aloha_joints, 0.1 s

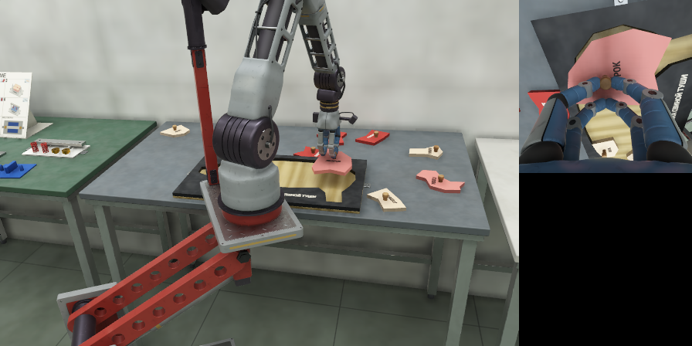R joints -40 27 126 0 27 166, 600 276 93, -1 0 -100, -60 -80 1, 11, tips 18 -13 146, 18 14 146, -18 5 145, -18 -5 145. Torso joints 443. Base. Camera 55 -1029 739, 20 87 -45, 96 -26 -6
[-0.691, 0.471, 2.201, 0.003, 0.477, 2.898, 0.09, 0.018, -0.013, 0.146, 0.018, 0.014, 0.146, -0.018, 0.005, 0.145, -0.018, -0.005, 0.145, 0.443, 0.000, 0.000, 0.000]

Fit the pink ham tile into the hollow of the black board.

[-0.694, 0.471, 2.200, -0.003, 0.479, 2.905, 0.00, 0.018, 0.007, 0.135, 0.018, -0.017, 0.129, -0.018, -0.022, 0.128, -0.018, 0.023, 0.128, 0.443, 0.009, -0.005, -0.003]
